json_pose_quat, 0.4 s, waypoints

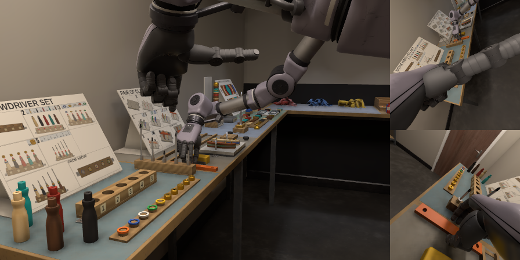R 507 -315 871, 0 0 -100, 24 97 0, 32, tips 15 23 124, 23 71 125, 5 71 125, -11 40 66, -27 38 60. L 390 329 1122, -9 15 -99, -49 85 17, 76, tips 122 -1 32, 30 -143 97, 5 -40 64, -11 -38 59, -27 -36 55. Base. Camera 267 822 1196, 19 -96 -18, -98 -20 0
{"right": {"position": [0.507, -0.315, 0.871], "rotation": [0.001, -0.119, -0.993, 0.000], "gripper": 0.032, "thumb": [0.015, 0.023, 0.124], "index": [0.023, 0.071, 0.125], "middle": [0.005, 0.071, 0.125], "ring": [-0.011, 0.040, 0.066], "little": [-0.027, 0.038, 0.060]}, "left": {"position": [0.390, 0.329, 1.122], "rotation": [0.024, 0.257, -0.963, -0.083], "gripper": 0.076, "thumb": [0.122, -0.001, 0.032], "index": [0.030, -0.143, 0.097], "middle": [0.005, -0.040, 0.064], "ring": [-0.011, -0.038, 0.059], "little": [-0.027, -0.036, 0.055]}, "base": [0.000, 0.000, 0.000]}

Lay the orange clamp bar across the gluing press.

{"right": {"position": [0.507, -0.315, 0.864], "rotation": [0.000, -0.119, -0.993, 0.001], "thumb": [0.015, 0.024, 0.124], "middle": [0.005, 0.070, 0.125]}, "left": {"index": [0.031, -0.143, 0.097], "ring": [-0.011, -0.037, 0.059], "little": [-0.027, -0.035, 0.055]}}
